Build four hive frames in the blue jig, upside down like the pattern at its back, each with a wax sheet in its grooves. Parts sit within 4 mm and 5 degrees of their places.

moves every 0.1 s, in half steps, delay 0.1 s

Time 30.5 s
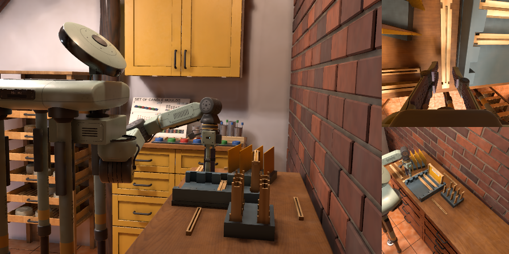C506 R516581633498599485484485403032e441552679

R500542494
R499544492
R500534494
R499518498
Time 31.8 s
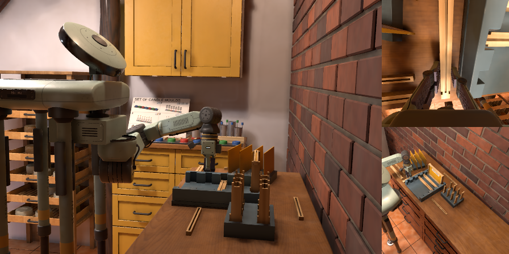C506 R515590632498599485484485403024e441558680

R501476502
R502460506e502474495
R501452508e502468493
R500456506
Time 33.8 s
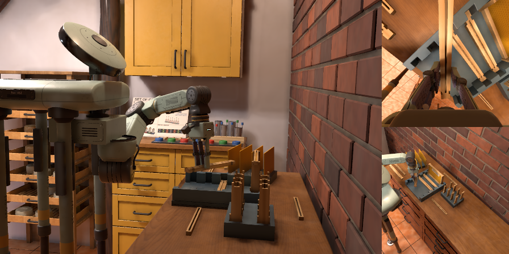C506 R510570603509599491568487427024e443533673

R498510433498442501500e573504485
R499506437500442500500e576500480
R497506444501448502500e572498477
R499508454498454501500e551490476
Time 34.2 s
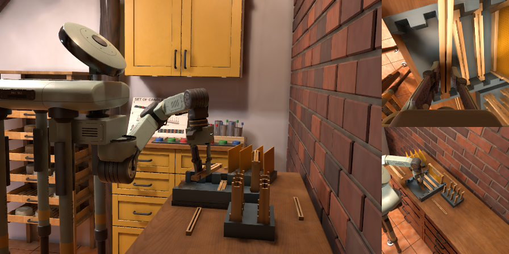C506 R509572588512599496592487462024e459534669

R499512466498466501500e530490483
R497514480500480500500e519496489
R499510492500492500500e509502497
Re503502501
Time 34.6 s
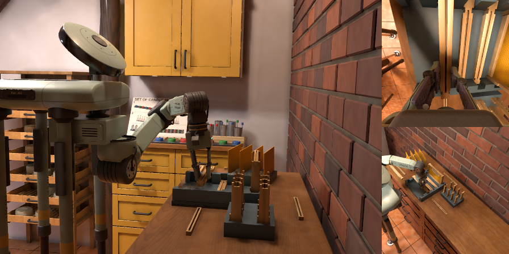C506 R509574582512599498598488483024e468532665

hold
hold
hold
R500500500499500496500
R497502499500500494500
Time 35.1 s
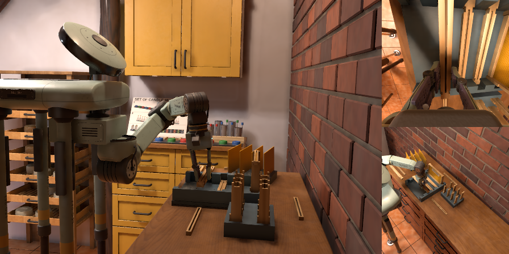C506 R509575582512599498598488483024e468532665

R497506499
R500510500499500498500
R501512502
R500512500
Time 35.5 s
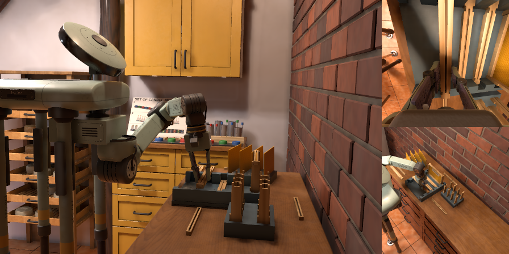C506 R509576582515599498597485483024e467533666

R500510500
R500510500
R500512500
R500512500
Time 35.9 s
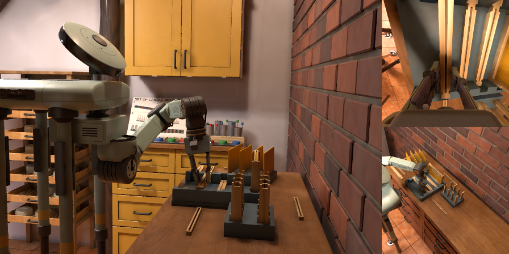C506 R509578582515599497597484483024e467534667

R500510500
R500510500
R500510500
R500510500
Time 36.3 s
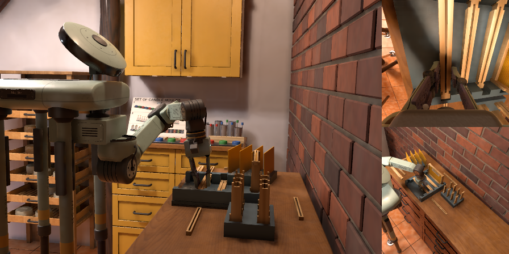C506 R509581582515599497597484483024e467535667

R500512500
R500512500
R500512500
R500510500
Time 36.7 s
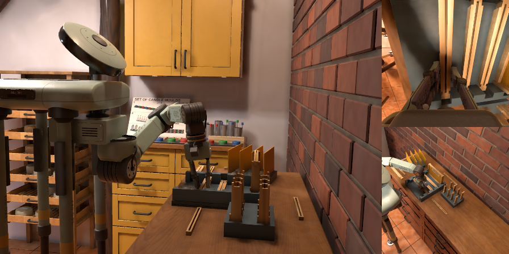C506 R509584582515599497597484483024e468536667

R500510500
R500510500
hold
hold
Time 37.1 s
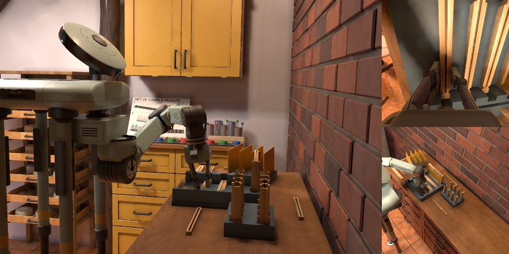C506 R509586582515599497597484483024e468536668

R500502500500500500516
hold
hold
hold
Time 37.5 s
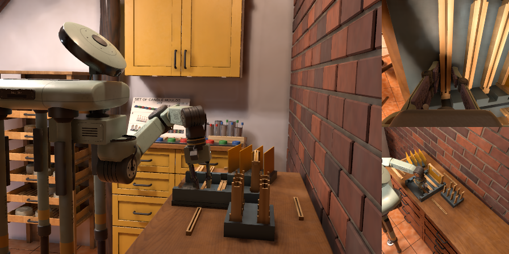C506 R509586582515599497597484483031e468537668

hold
hold
R499498504
R498488520
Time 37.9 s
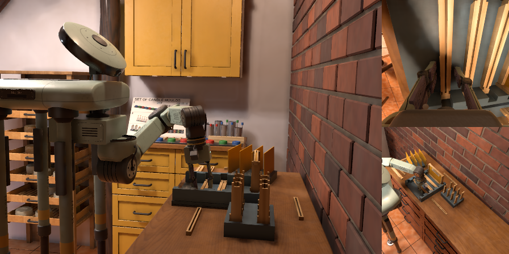C506 R509586582515599497597484483040e468537668

R497476539501500502500
R497462563501500504500
R496452586500500506500
R494452604501500510500e433526528
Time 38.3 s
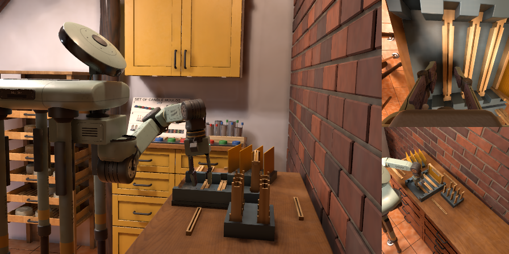C506 R508579593514599498598486483040e461539671

R492462611503500514500e419498516
R495480612505500513500e412482508
R495494618505500513500e415486505
R497508618504500511500e423484498
